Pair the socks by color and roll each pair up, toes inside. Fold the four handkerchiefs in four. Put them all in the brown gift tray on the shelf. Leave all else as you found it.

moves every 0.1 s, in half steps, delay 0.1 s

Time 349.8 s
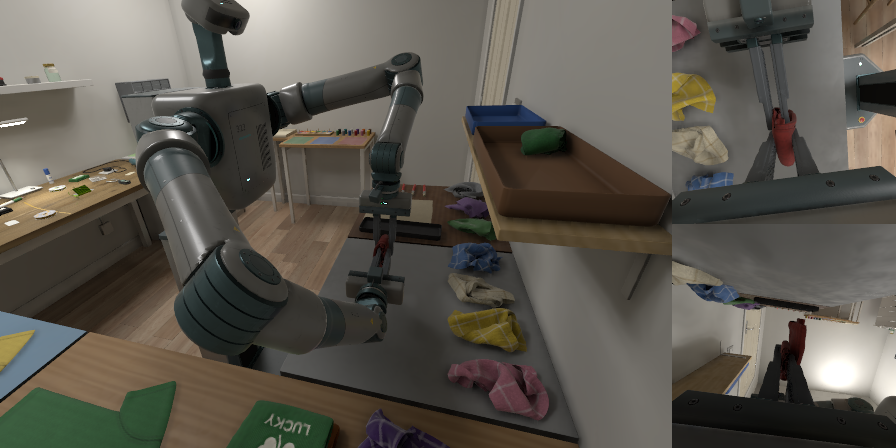C527 R527617432529500596404500529012e464559323 L528622438499600501404499529025e550513508

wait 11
L498500502498500498497
hold
L500500502
L500498502500500500500
L500498502500500500494
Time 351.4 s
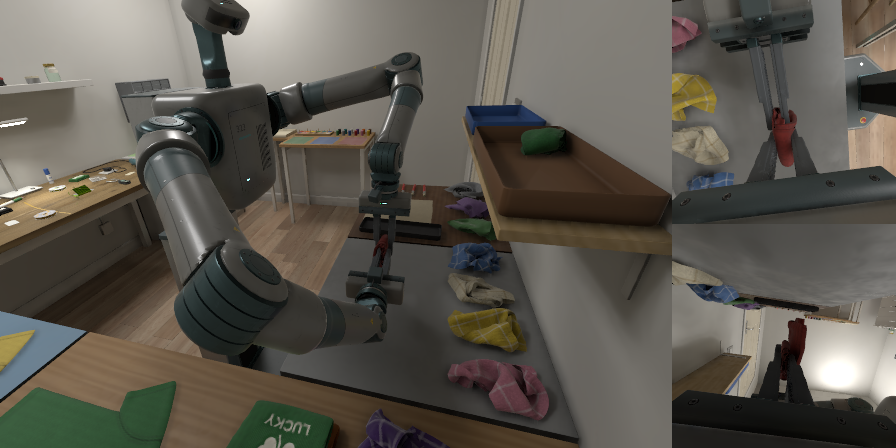C527 R527617432529500596404500529012e464559323 L528622438500600500404500529023e550513508

hold
hold
R500496504500500500510 L500498502500500500497
hold
R500498502
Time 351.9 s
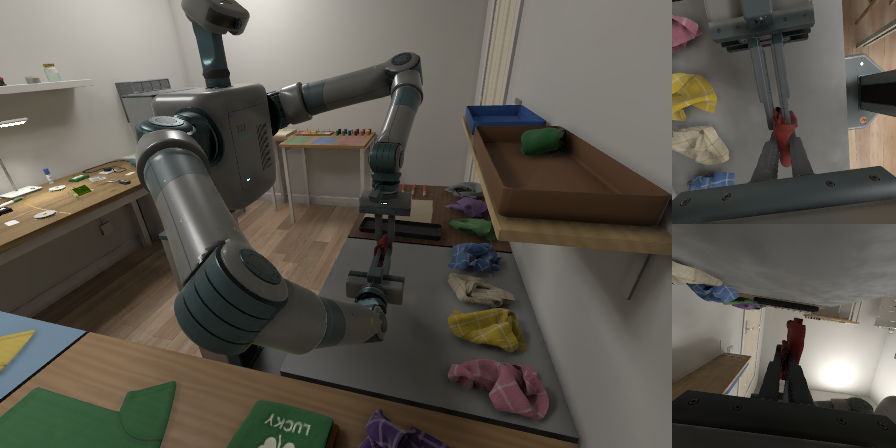C527 R527617432529500596404500529022e465559323 L528622438500600500404500529017e550513508

R498498500500500500496
R496498494
R491498483 L498500502500500500496
R488498473e477500488 L498500502500500500509
R487498465
